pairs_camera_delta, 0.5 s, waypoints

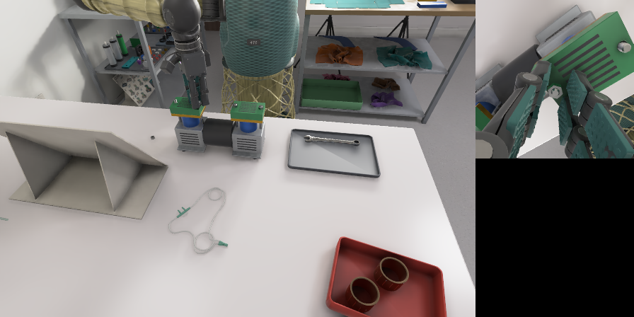R -115 -174 786, 6 70 71, -45 -62 65, 20. Base. Camera 603, -5 -70 -71

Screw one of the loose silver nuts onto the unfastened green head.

position x=+0 y=+0 z=+0 rotation rx=+0.3 ry=+2.7 rz=+3.1 grip=-20 | base forward=+0 left=+0 turn_left=+0.0
